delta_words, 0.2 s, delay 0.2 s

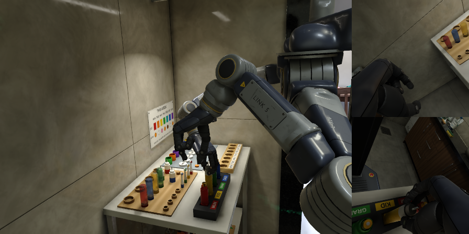R 97 411 867, 0 100 0, 43 0 -90, 19, tips 14 30 124, 25 63 125, 7 64 126, -10 41 57, -21 41 52. L 27 242 594, 0 100 0, 93 0 -37, 14, tips 15 -27 124, 15 -67 126, 6 -44 74, -10 -40 66, -21 -39 60. Base. Camera 545, -1 23 97, 100 6 0

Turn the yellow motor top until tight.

R down 1 away 2 cw 40 close 15t503528489i497486495m499485494r499501499l500501499 L right 0t500501500i500500500m500500500r500500500l500500500 B500500500
